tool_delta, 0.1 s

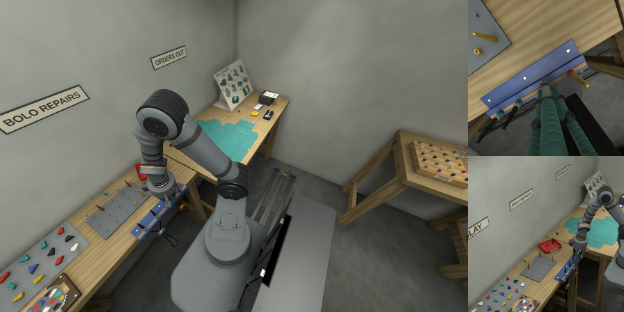R -309 711 338, -14 99 6, 34 -1 94, 21. Base. Camera 1598, 0 75 66, 100 0 0

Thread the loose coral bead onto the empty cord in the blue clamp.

R500500500500500500507 B500500500
